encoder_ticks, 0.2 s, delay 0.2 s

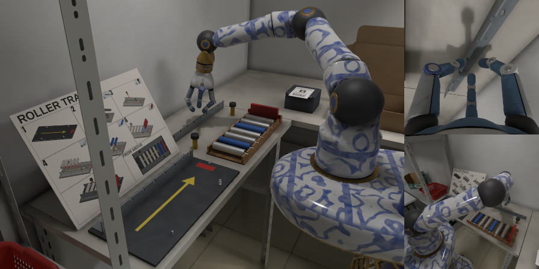R joints -107 -67 -110 83 -67 66 18, 541 -324 73, 16 -5 -99, 95 -25 17, 31, tips 0 -23 146, 20 12 147, -20 11 147. Torso joints 510. Base. Camera 186 778 562, 26 -85 -46, -96 -29 -2
834,1286,799,2995,1282,2796,2256,31,0,-23,146,20,12,147,-20,11,147,510,0,0,2048

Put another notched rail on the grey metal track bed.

834,1271,785,2999,1268,2778,2260,31,0,-23,146,20,12,146,-20,12,147,510,0,0,2048
